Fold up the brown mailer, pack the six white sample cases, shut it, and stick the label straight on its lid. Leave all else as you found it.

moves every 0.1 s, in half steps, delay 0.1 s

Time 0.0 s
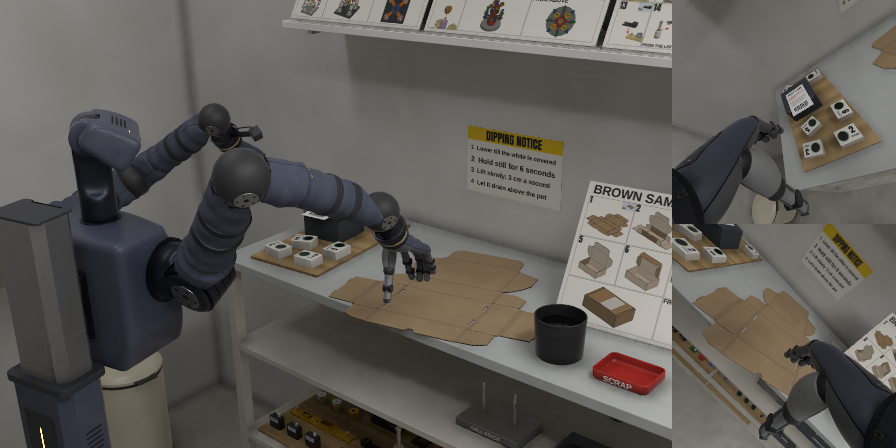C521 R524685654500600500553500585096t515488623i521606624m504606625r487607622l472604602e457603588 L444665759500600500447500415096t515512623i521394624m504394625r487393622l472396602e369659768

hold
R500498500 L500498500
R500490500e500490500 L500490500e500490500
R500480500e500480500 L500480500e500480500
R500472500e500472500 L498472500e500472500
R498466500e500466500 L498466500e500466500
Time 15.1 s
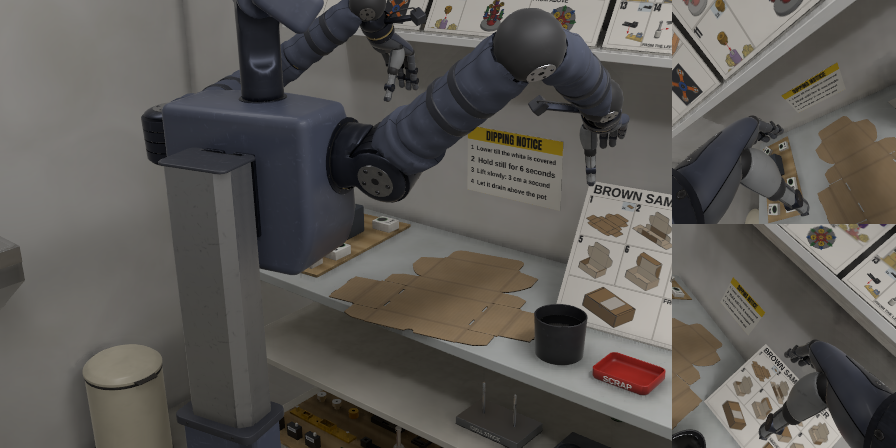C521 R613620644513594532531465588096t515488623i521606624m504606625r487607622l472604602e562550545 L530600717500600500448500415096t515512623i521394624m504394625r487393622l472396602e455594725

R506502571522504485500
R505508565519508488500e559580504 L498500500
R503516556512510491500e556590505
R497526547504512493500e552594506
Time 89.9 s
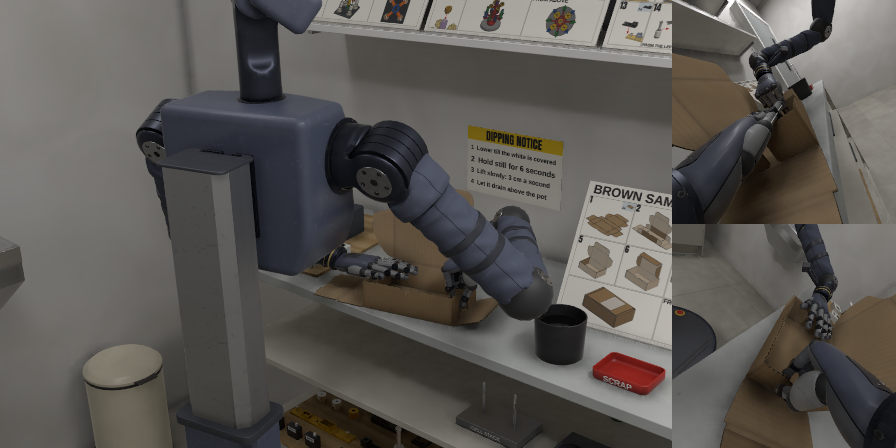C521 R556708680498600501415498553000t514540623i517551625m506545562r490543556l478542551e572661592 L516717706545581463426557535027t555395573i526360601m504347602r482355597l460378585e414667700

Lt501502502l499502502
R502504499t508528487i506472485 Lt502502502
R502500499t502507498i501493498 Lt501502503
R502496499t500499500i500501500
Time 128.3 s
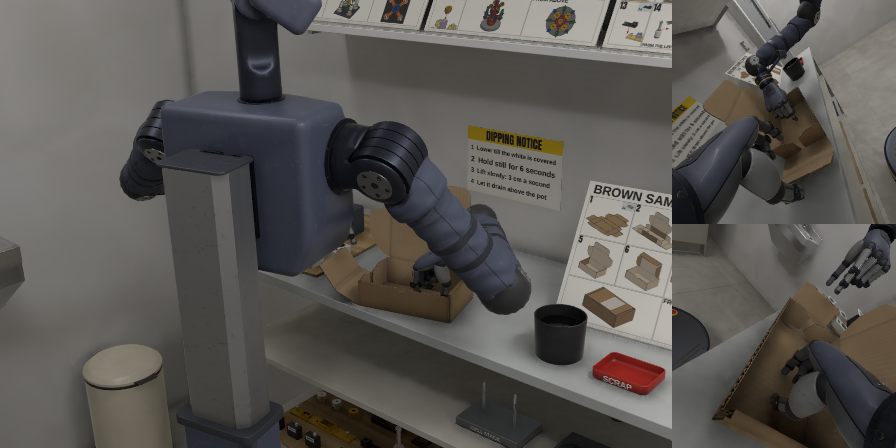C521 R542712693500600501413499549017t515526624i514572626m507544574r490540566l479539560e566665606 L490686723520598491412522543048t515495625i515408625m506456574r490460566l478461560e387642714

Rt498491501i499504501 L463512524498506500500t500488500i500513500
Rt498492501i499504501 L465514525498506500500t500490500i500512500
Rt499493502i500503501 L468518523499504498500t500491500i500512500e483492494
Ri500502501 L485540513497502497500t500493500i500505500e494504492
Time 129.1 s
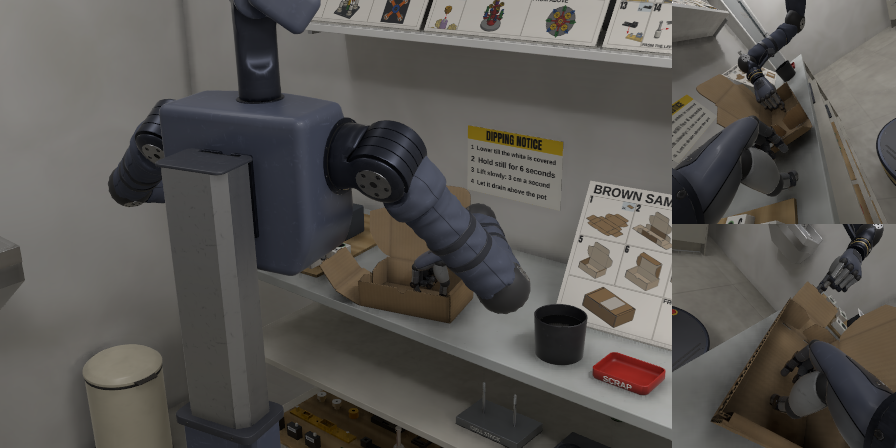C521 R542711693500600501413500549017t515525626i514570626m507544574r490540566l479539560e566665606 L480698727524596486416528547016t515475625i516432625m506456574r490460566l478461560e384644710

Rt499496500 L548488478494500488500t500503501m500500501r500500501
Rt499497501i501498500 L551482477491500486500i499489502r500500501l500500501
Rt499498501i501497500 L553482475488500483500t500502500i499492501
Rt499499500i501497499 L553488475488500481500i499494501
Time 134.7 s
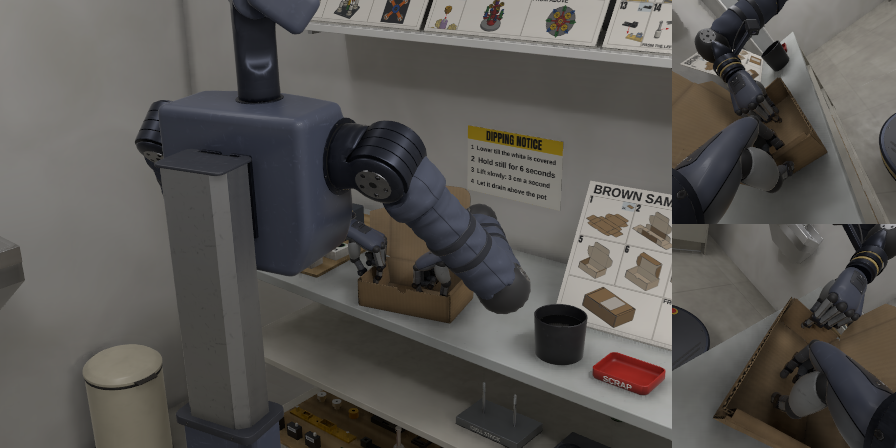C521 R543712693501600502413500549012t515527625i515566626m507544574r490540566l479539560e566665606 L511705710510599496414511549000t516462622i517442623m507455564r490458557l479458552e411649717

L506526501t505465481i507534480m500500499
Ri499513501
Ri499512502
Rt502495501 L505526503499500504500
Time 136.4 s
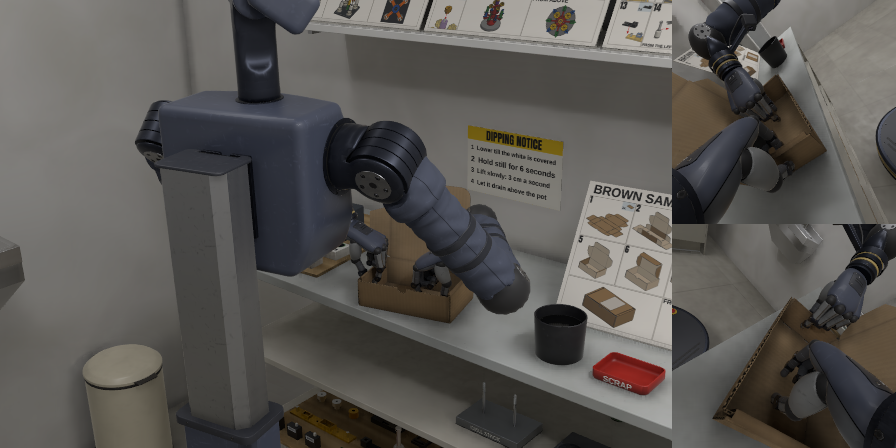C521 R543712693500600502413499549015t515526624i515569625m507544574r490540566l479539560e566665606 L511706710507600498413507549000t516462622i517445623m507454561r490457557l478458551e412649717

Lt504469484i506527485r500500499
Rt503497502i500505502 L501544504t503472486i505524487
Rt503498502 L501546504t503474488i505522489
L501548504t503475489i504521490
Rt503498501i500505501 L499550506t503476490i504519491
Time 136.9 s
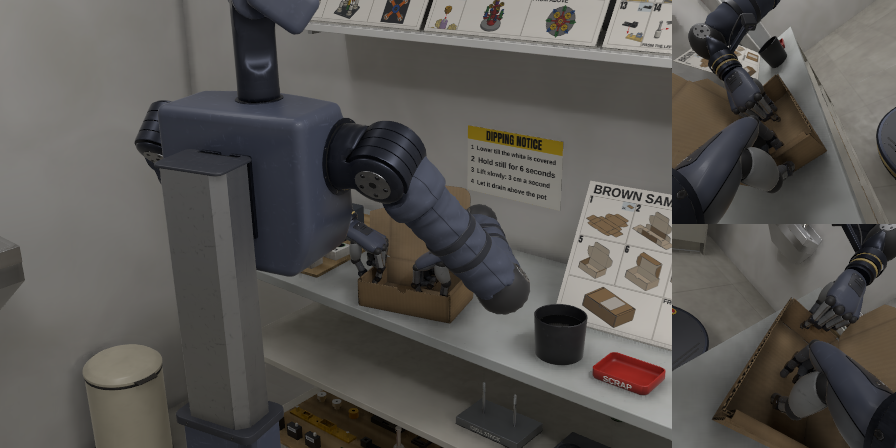C521 R543712693500600502413499549014t515526625i515568626m507544574r490540566l479539560e566665606 L511706710507600498413507549000t516463622i517445622m507454560r490457556l478458551e412649717

Lt502476490
Ri500504501 Lt502476490i503517492
Lt502477490
Rt503498500i500503500 Li503516492
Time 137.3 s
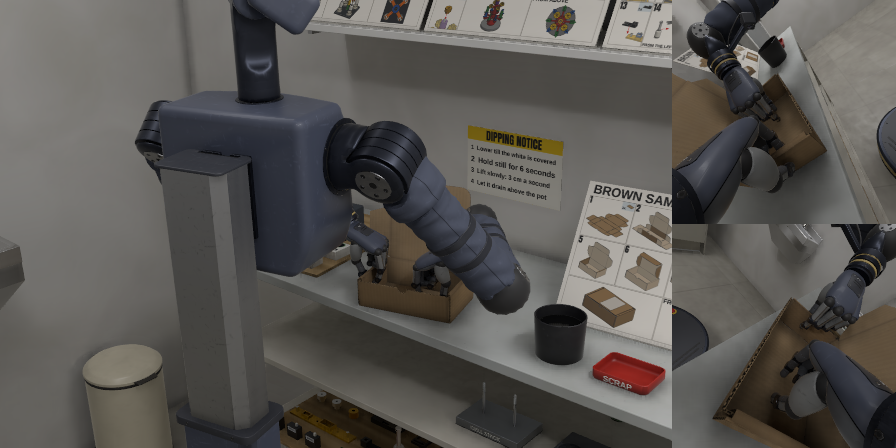C521 R543712693500600502413499549014t515527625i515568626m507544574r490540566l479539560e566665606 L511707710507600498413507549000t516464623i519446622m507454560r490457556l478458551e412649717

hold
hold
Ri500502501
Rt503499501i500501501
R503528497 Lt504467484i505524487
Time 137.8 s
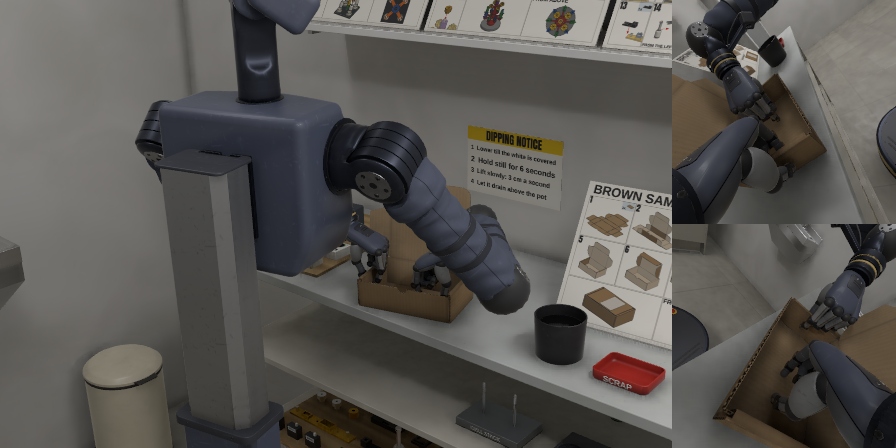C521 R543712693500600502413499549014t515526624i515568625m507544574r490540566l479539560e566665606 L511707710507600498413507549000t516465623i517446622m507454560r490457556l478458551e412649717

R503514495 Lt505463480i506528483
R503496497i501501501 L496542507t505462479i506528482
R504474499t502500500i501500500 L496538507i506528482
R505450505t499501500i500498500 L497532505499500506500
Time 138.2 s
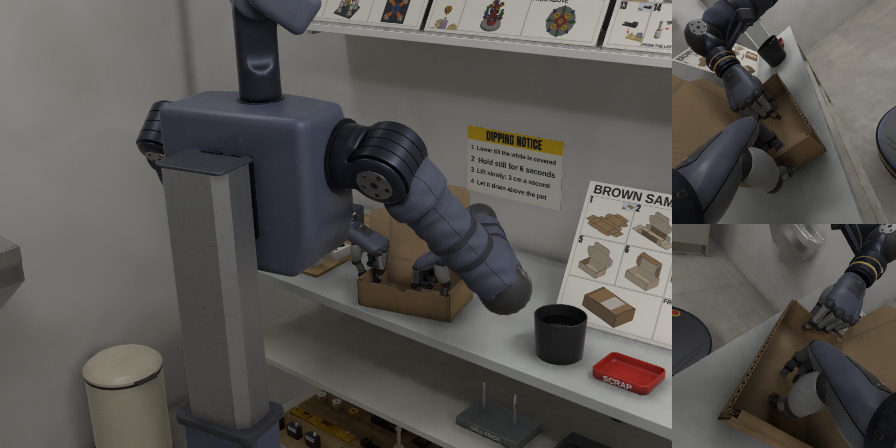C521 R542710691500600500413500549016t517525625i515569627m507544574r490540566l479539560e566665605 L511707710507600498413507549000t516465623i517447622m507454560r490457556l478458551e412649717

R504436507t498502500i500497499 L499524506500500508500
R503430507 L499514504500500508500
R503430503 L499506504502500509500
R509432490 L502500511503502507500
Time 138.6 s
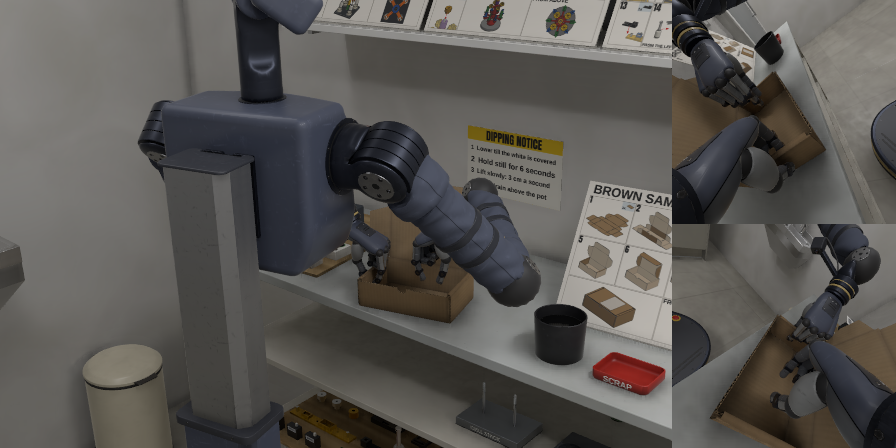C521 R543695692500600500413500549012t516527625i515566626m507544574r490540566l479539560e570662606 L511707710502600500413502550000t516463622i517446622m507455560r490457556l478458551e413648717

R521438462 L507500524499508504500
R530450435500504500500 L509500533498512501500
R534464418501512502500 L510500535500514500500
R535474405503522505500 L508502535500514500500
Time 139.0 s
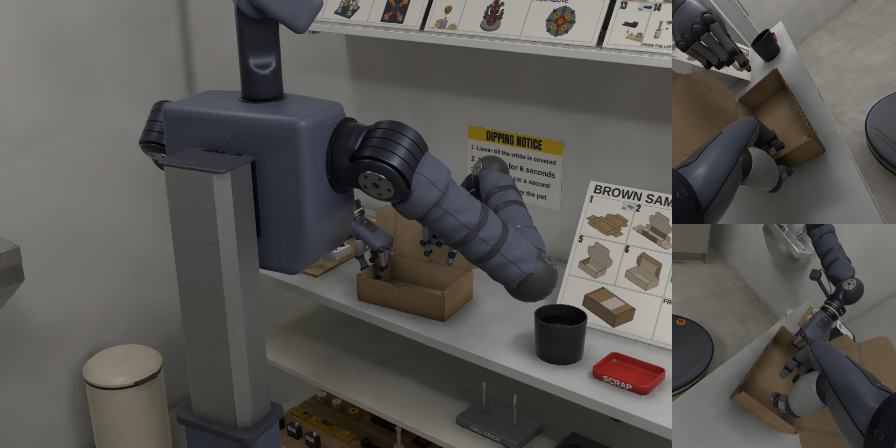C521 R548682682500600501414500551012t516527625i515566625m507544574r490540566l479539560e576657600 L512707716499600500417500555000t515464622i517446622m507455561r490457556l478458551e417647719

R532484397505530505500 L508502535500512500500
R530492400505532505500 L507502532500510500500
R524496413505530505500 L506500528500510500500
R522496425503526505500 L506502526500510500500
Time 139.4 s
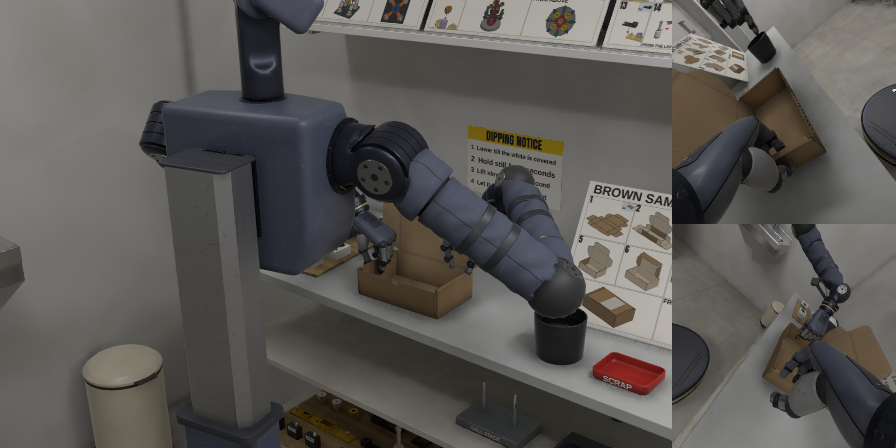C521 R555678661497600505428494569012t516527625i515566625m507544574r490540566l479539560e579650571 L514707723499600500422499563000t515464622i517446622m507455561r490457556l478458551e422646719

R518496430503524503500e481446399 L507502524500508500500
R518496432503522503500e451484410 L507502524500508500500e519490505
R518496430503522505500e415532425 L505502522500508500500
R522496423503526505500e391548431 L507500524500508500500
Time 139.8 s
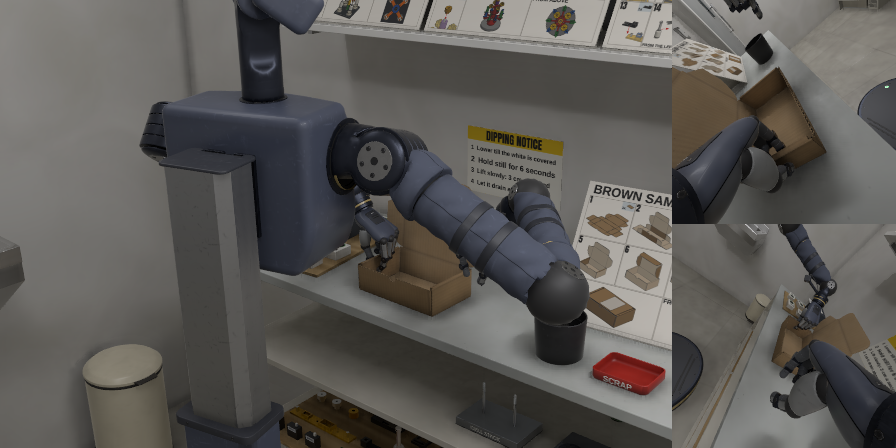C521 R560677646495599509442490580012t516527625i515566625m507544574r490540566l479539560e574641548 L515707729499600500427500568000t515464622i517446622m507455561r490457556l478458551e427644720

R528496406503532505500e375534428 L508500529500510500500
R528496408501530502500 L508502527500510500500
R515500446500516500500 L505502514
L501500506
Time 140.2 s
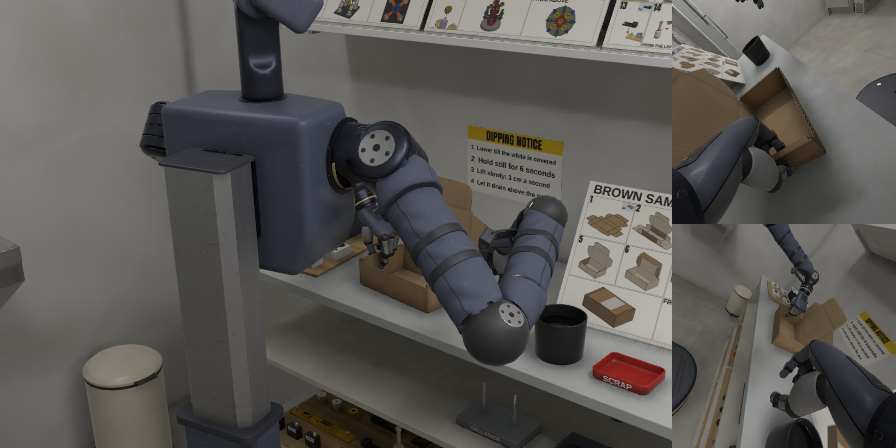C521 R565675627495599514460486591012t516528625i515566625m507544574r490540566l479539560e549647532 L517707734500600500431500573000t515464622i517446622m507455561r490457556l478458551e434642720

hold
hold
hold
hold
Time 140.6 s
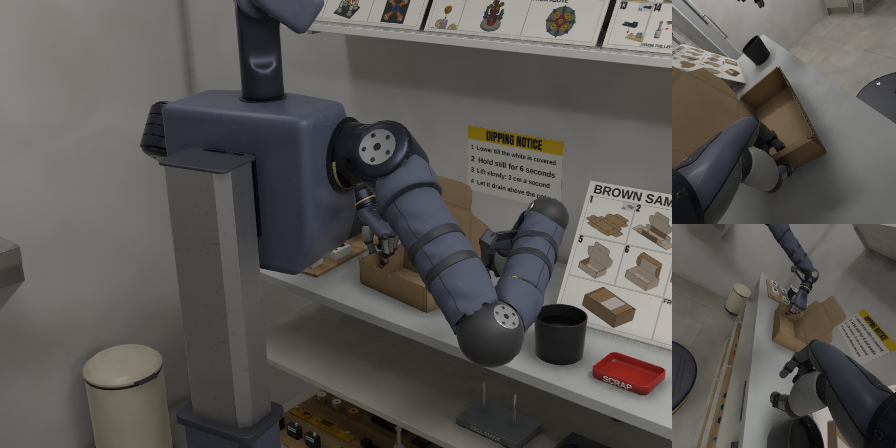C521 R565675627496599513460486591012t516528625i515566625m507544574r490540566l479539560e547648531 L517707734499600500431500573000t515464622i517446622m507454561r490457556l478458551e435642720

R497500497 L497500495
R495500497 L497500495
R497500497 L497500497
hold
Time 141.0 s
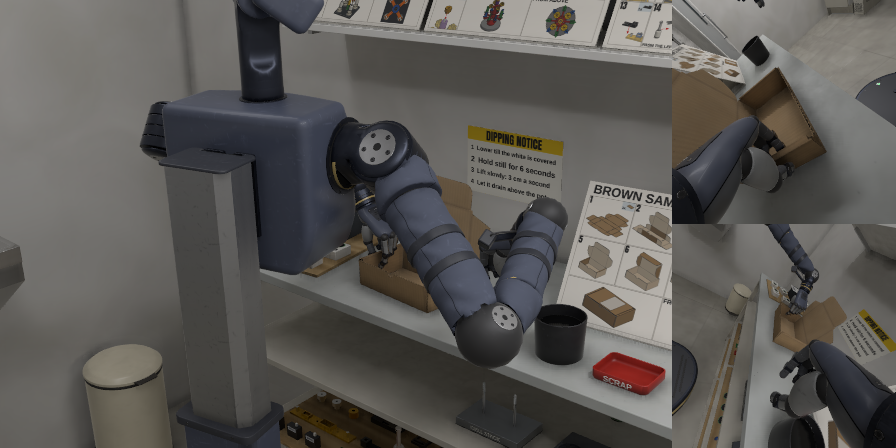C521 R565675627496599513460486591012t516528625i515566625m507544574r490540566l479539560e546648531 L516706734499600500431499573000t515464622i517446622m507455561r490457556l478458551e434642720

hold
Lt507463479
Lt506468483i505526485
Lt503486495i502512495m500500501
Lt500501500i500499500m500500501
Lt500502500i500498500m500499500
Lt500502500i500497500m500500499
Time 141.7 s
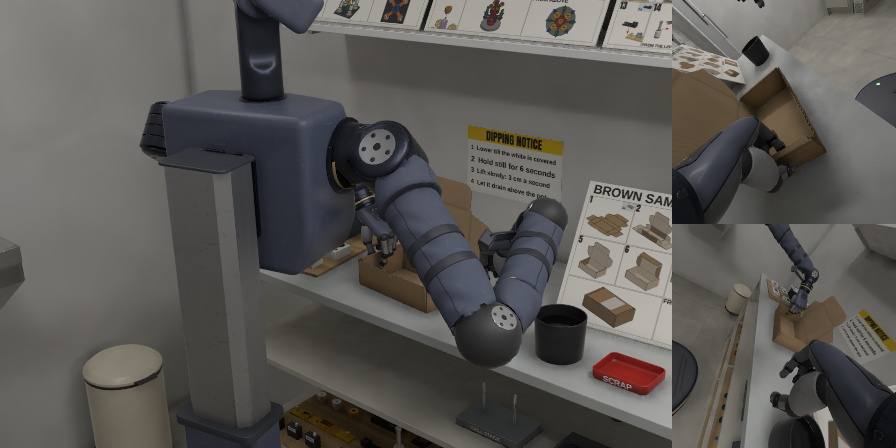C521 R565675627495599513460486591012t516528625i515566625m507544574r490540566l479539560e546648531 L516706733499600500431500573000t515465623i517445623m507455562r490457556l478458551e433642720

Lt500503500i500497500m500500499
Lt500512500i499488501m500500503r500502503l500501503
Lt500511501i498488502m499500507r500503504
Lm499502509r500502506l501502506
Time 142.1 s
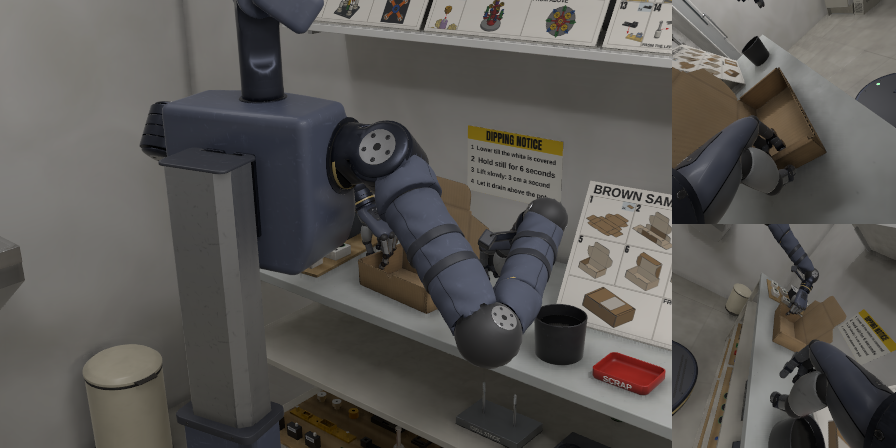C521 R565675627495599513460486591012t516528625i515566625m507544574r490540566l479539560e546648531 L516707734499600500431500573009t515470623i517439623m507454562r490458557l478459552e434642720

Lt500502501m500501506
R500500500 Li500498501m500503508l500500503
L500504500m500502508r500500502l500500502
L500500500m500501508r500500502l500500502
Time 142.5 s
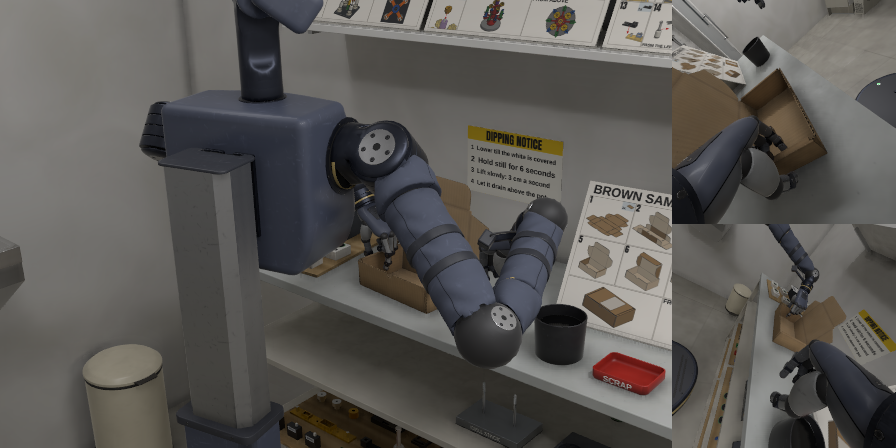C521 R565675626496599513460486591012t516528625i515566625m507544574r490540566l479539560e546648531 L516706733500600500431500573020t515478624i515430625m507457568r490460563l479461557e433642721

L500494502m500499507r500500502
L500486500m499498506r500500502
L500462500m499497506
L498434500m500499501
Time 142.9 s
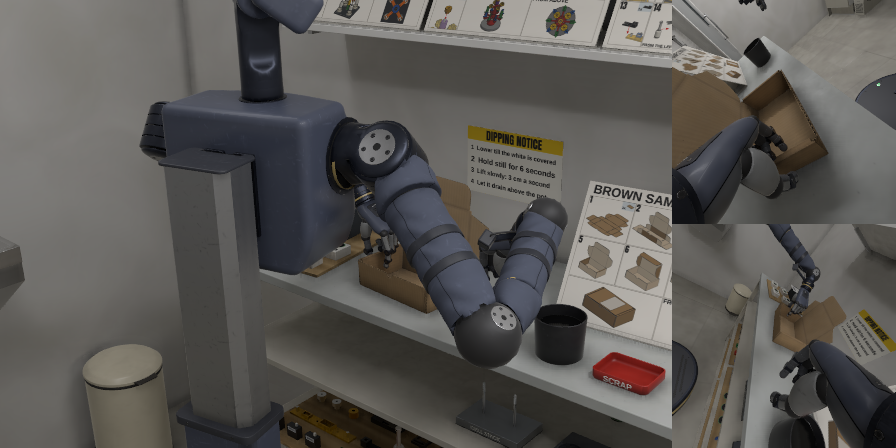C521 R565675627495599513460486591012t516528625i515566625m507544574r490540566l479539560e546648531 L516704734500600500431500573020t515478624i515429626m506458577r490460565l478461559e433641721

L485420501m500500498
L469418501
L444428493499490498500m500500498e420474518
L419444477497474495500m500500498
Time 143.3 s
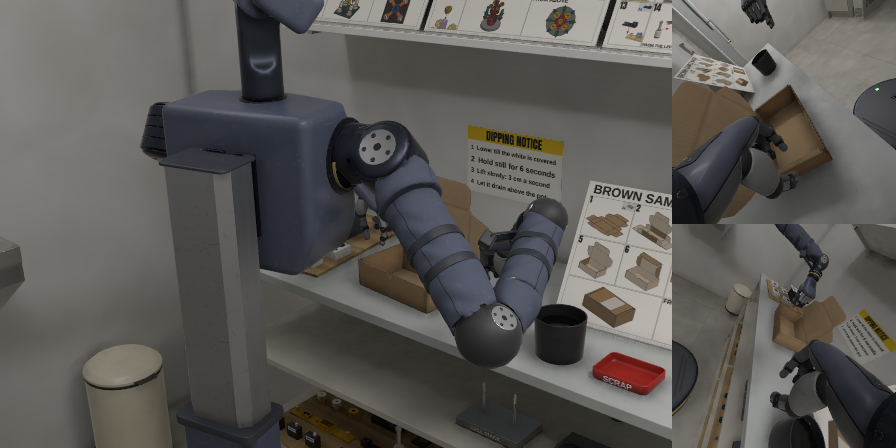C521 R565675626495599513460486591012t516528625i515566625m507544574r490540566l479539560e546648531 L513687734500600501431499573020t515478624i516429626m506457577r490460566l478461559e427636725

L401464456495456495500
R496498499500500500500 L395480438496444493500
L394488428496438491500
L397488424494434488500
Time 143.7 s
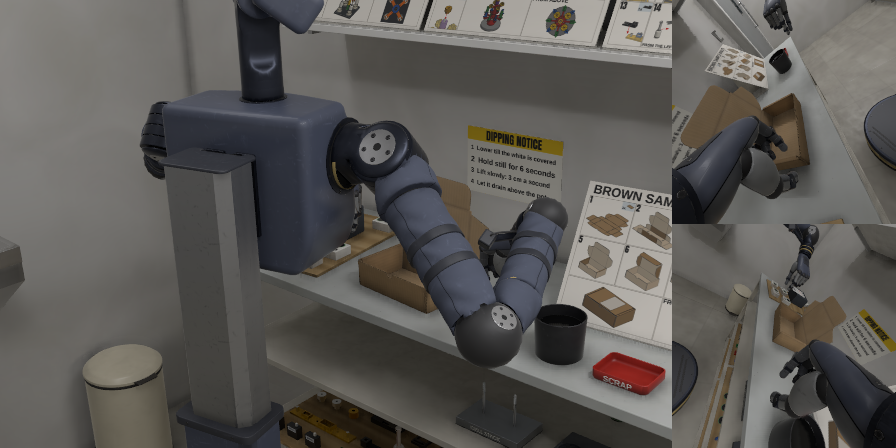C521 R565675627495599513460486591012t516528625i515566625m507544574r490540566l479539560e546648531 L493679725504600500412504548020t515478624i516429626m506457575r490460566l478461559e395633722

L400488425494436490500
L404486428494440490500
L434488448496458493500
L475494476
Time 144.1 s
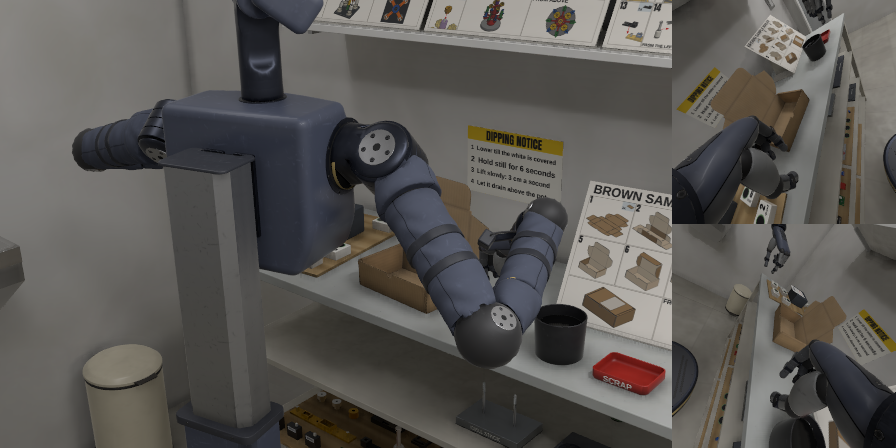C521 R565675627495599513460486591012t516528625i515566625m507544574r490540566l479539560e546648531 L471676709512599501401512502020t515478624i516429626m506457575r490460566l478461559e363620707

L499502498
hold
hold
hold
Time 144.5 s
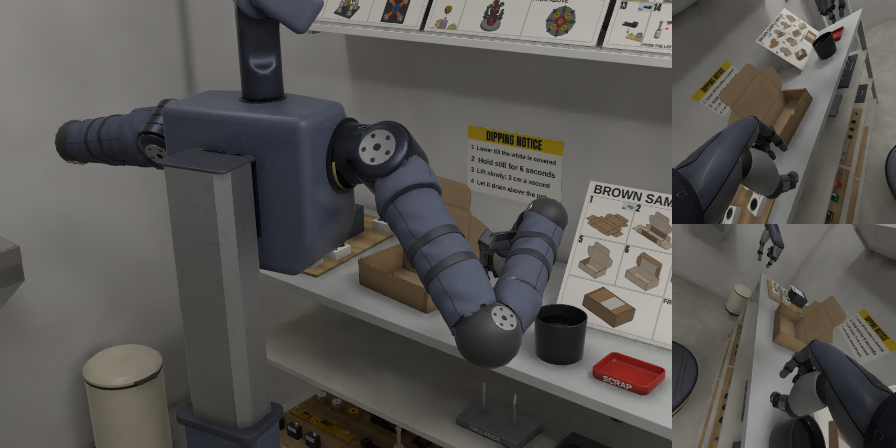C521 R565675627495599513460486591012t516528625i515566625m507544574r490540566l479539560e546648531 L468675706514599501401514495020t515478624i516429626m506457575r490460566l478461559e359617704

L498498500500498500500
L498498500
hold
hold
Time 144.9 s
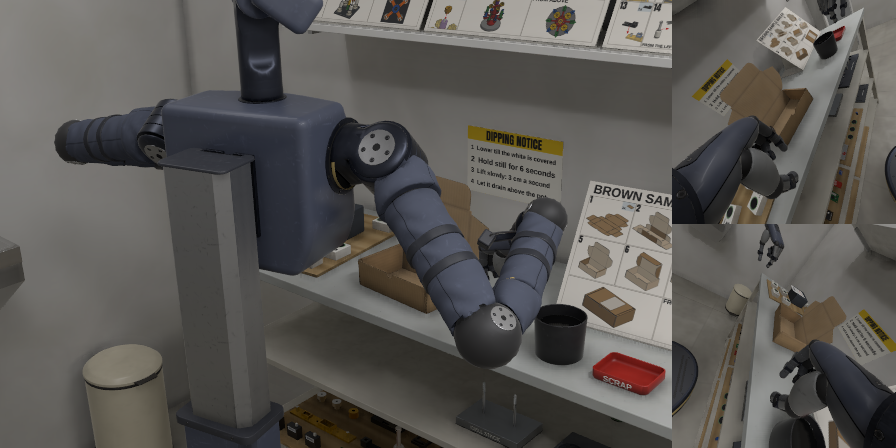C521 R565675626495599513460486591012t516528625i515566625m507544574r490540566l479539560e546648531 L468675706514599501401514494020t515478624i516429626m506457575r490460566l478461559e359617704

hold
hold
hold
B500500505
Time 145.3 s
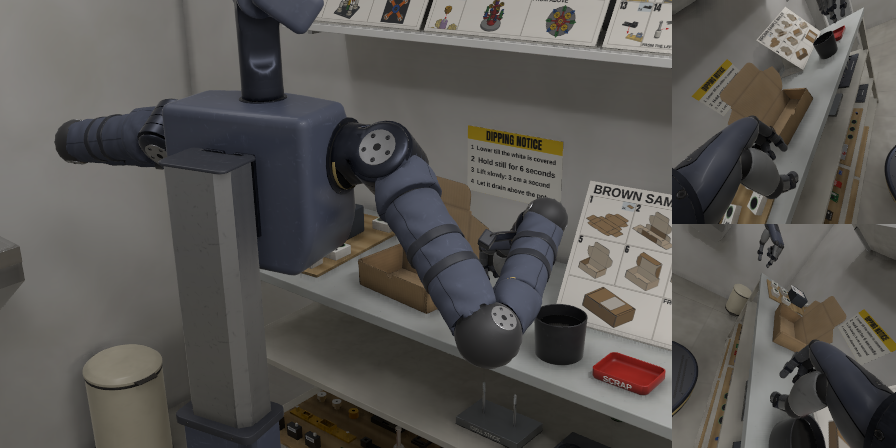C521 R565675627495599513460486591012t516528625i515566625m507544574r490540566l479539560e546648531 L468675706513599501401513494020t515478624i516429626m506457575r490460566l478461559e359616704

B501500513
B501500522
R500500502 B501500530
L498500501 B501500538
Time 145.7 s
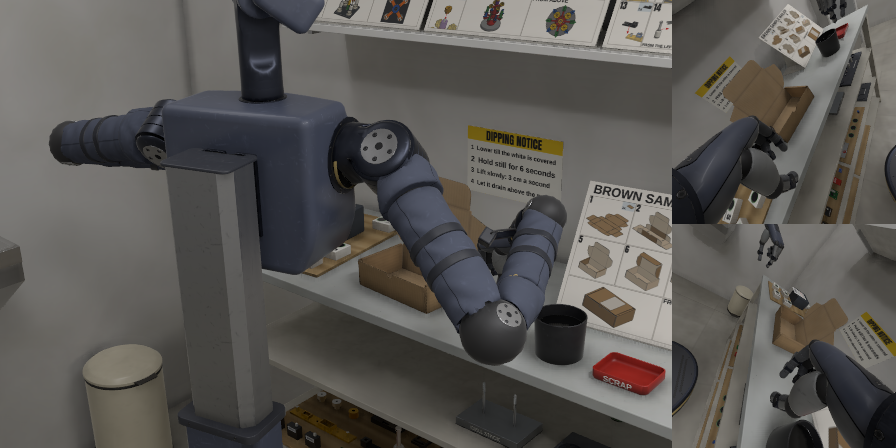C521 R564675630495599513457486589012t516528625i515566625m507544574r490540566l479539560e549648534 L465675706513599502401513490020t515478624i516429626m506457575r490460566l478461559e356616701

B502500545
L498500500 B502500551
R500500502 B503500557
B503500563
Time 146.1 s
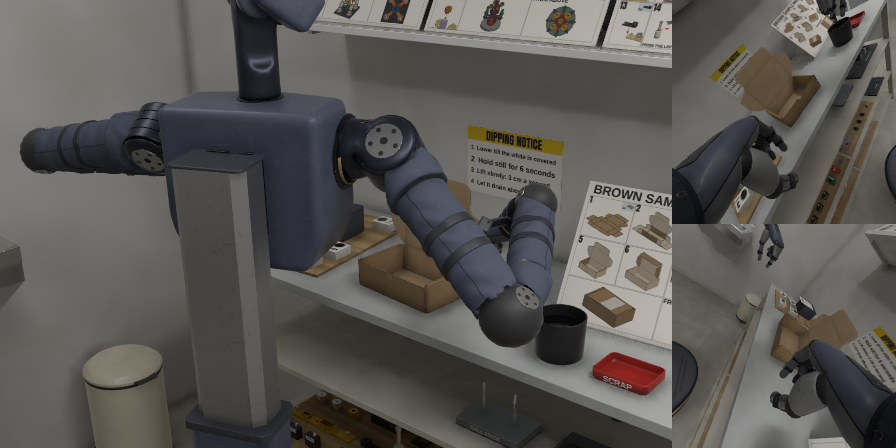C521 R560675645493599512446486583012t516528625i515566625m507544574r490540566l479539560e558648547 L451675707513599503404513477020t515478624i516429626m506457575r490460566l478461559e344616686

B503500568
L498500500 B503500572
B503500575
B503500578
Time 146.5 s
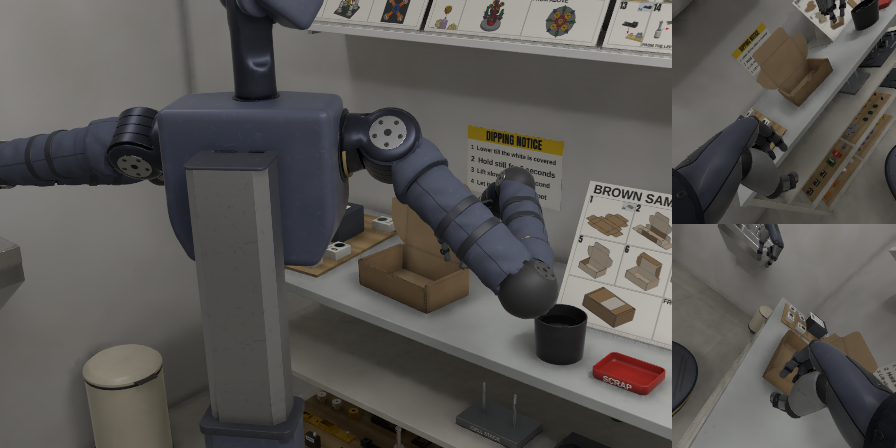C521 R550675667491599510430486570012t516528625i515566625m507544574r490540566l479539560e569648570 L431675704512599506410513458020t515478624i516429626m506457575r490460566l478461559e331616662

R500500500 B504500580
B504500581
B503500582
B503500581
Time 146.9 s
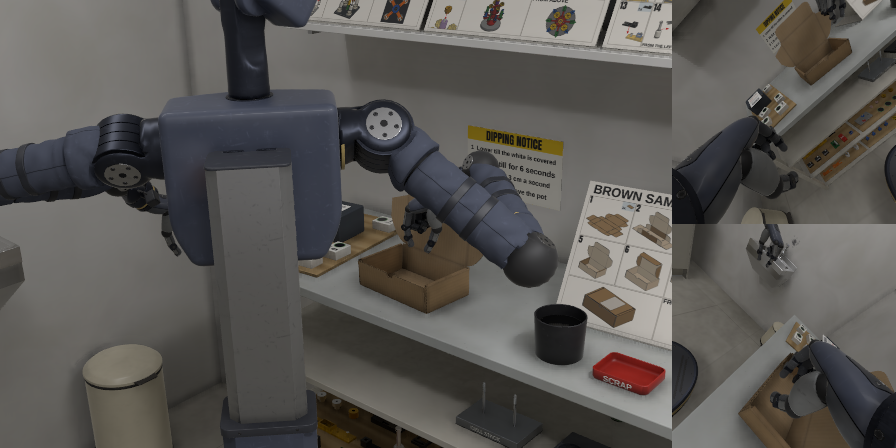C521 R534675688488599508415486551012t516528625i515566625m507544574r490540566l479539560e575648600 L409675696510599509423513437020t515478624i516429626m506457575r490460566l478461559e322616631

B504500579
B504500577
B503500574
B503500570
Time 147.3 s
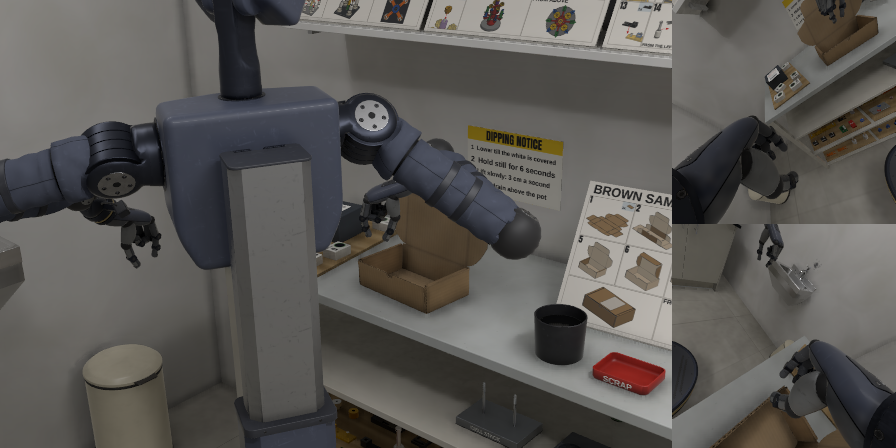C521 R512675705487599505405486528012t516528625i515566625m507544574r490540566l479539560e573648629 L389675682508599511441514421020t515478624i516429626m506457575r490460566l478461559e320616598

B503500565
B503500560
B502500554
B502500548
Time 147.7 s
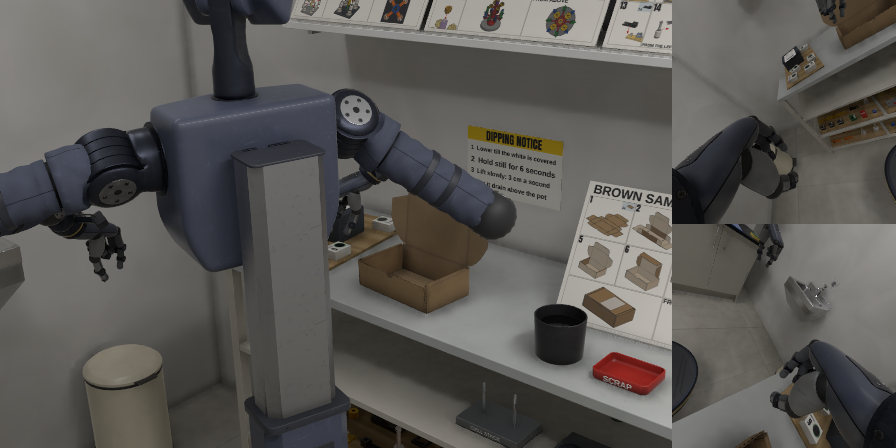C521 R491675715486599502401486509012t516528625i515566625m507544574r490540566l479539560e567648653 L376675668506599512458514410020t515478624i516429626m506457575r490460566l478461559e325616571

B502500540
L502500500 B502500533
R502500500 B501500525
B501500517
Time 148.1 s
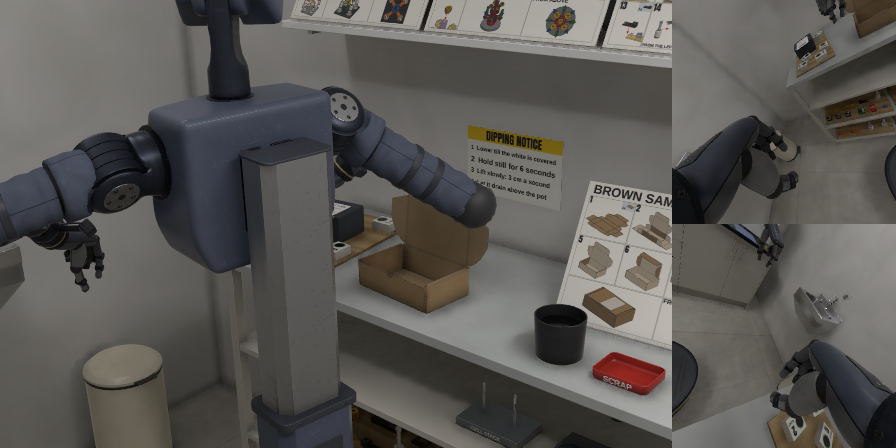C521 R477675719486599500401486496012t516528625i515566625m507544574r490540566l479539560e560648667 L369675657504599513470514406020t515478624i516429626m506457575r490460566l478461559e331616555

R502500499 L501500502 B501500509
B504500502
B515500499
L498500501 B530500500
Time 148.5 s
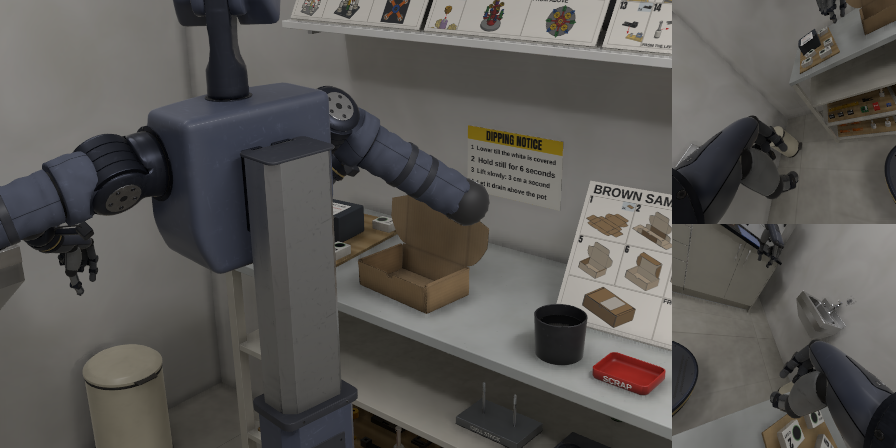C521 R474675720486599500401486493012t516528625i515566625m507544574r490540566l479539560e558648671 L367675655503599513473514405020t515478624i516429626m506457575r490460566l478461559e333617552

B544500501
B552500501
B554500501
B550500502
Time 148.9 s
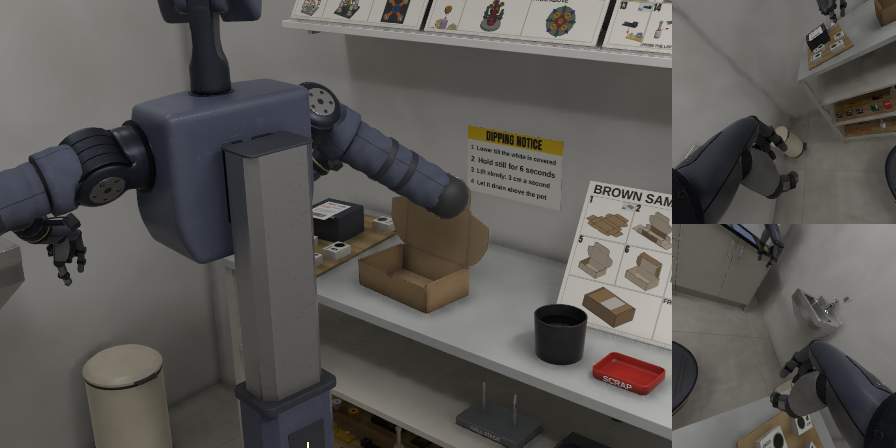C521 R463675734486599500401486493012t516528625i515566625m507544574r490540566l479539560e547648684 L356675669503599513473514405020t515478624i516429626m506457575r490460566l478461559e321616566

B541500501
B528500500
B513500500
B503500497
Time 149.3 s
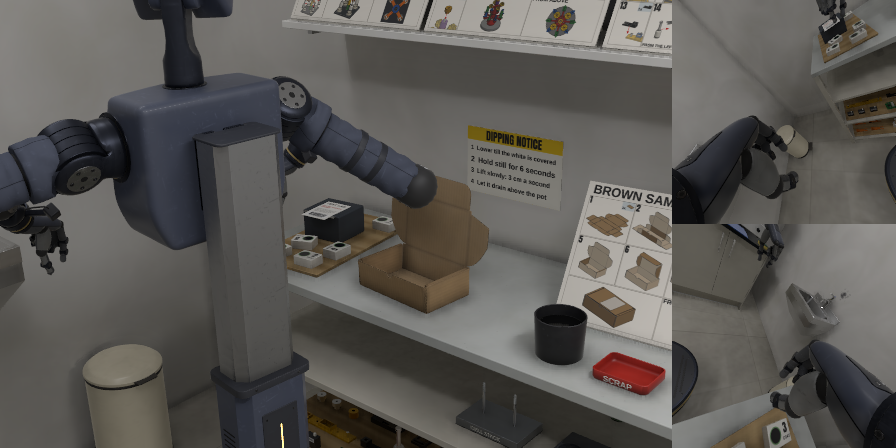C521 R450676749486599499401486493012t516528625i515566625m507544574r490540566l479539560e535648699 L344675684504599513473513405020t515478624i516429626m506457575r490460566l478461559e310616579

B500500491
B500500483
B500500476
R499502504 L499502506 B501500469
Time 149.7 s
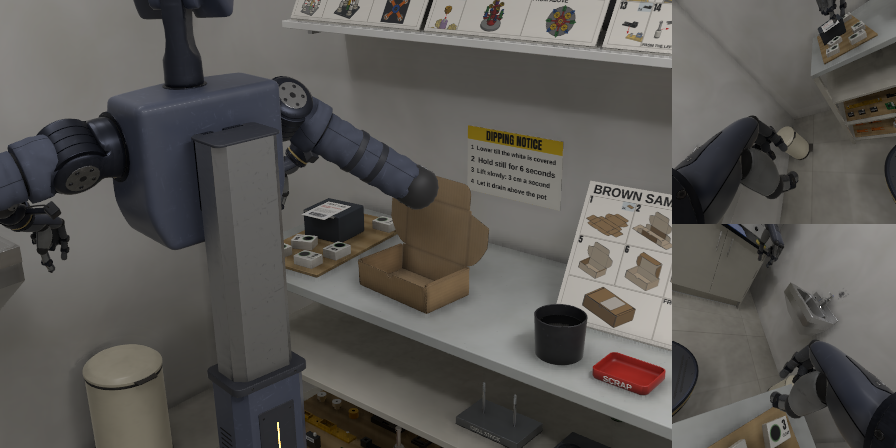C521 R453675748486599500401486495012t516528625i515566625m507544574r490540566l479539560e536648697 L345675685504599513471514405020t515478624i516429626m506457575r490460566l478461559e308616583

R501500502 B501500464
L502498500500502500500 B501500459
L502498499 B501500453
B502500447
